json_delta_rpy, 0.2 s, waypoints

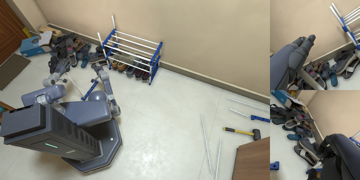R 540 -201 353, 33 9 -94, 90 27 34, 20, tips 17 23 106, 17 71 107, 7 44 74, -10 40 66, -21 39 60. L 540 29 497, 44 -20 -87, -79 38 -48, 29, tips 56 -104 74, 27 -143 96, 4 -153 102, -18 -145 97, -40 -123 85. Base. Camera -404 -361 1586, 47 -9 -88, -28 -96 -5

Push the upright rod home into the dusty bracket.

{"right": {"position": {"x": 0.5, "y": 0.0, "z": -1.2}, "rotation": {"roll": 0.0, "pitch": 0.2, "yaw": 0.0}, "thumb": {"thumb_x": 0.5, "thumb_y": 0.7, "thumb_z": 0.7}, "middle": {"middle_x": 0.0, "middle_y": 0.0, "middle_z": -0.3}, "ring": {"ring_x": 0.0, "ring_y": -0.1, "ring_z": -0.8}, "little": {"little_x": 0.3, "little_y": -0.1, "little_z": 0.1}}, "left": {"position": {"x": 0.4, "y": 0.2, "z": -28.9}, "rotation": {"roll": 0.2, "pitch": 1.0, "yaw": -0.3}, "thumb": {"thumb_x": -0.1, "thumb_y": -0.3, "thumb_z": 0.1}, "index": {"index_x": 0.0, "index_y": 0.3, "index_z": 0.0}, "middle": {"middle_x": 0.0, "middle_y": -0.1, "middle_z": -0.1}, "ring": {"ring_x": -0.1, "ring_y": 0.3, "ring_z": 0.5}}}
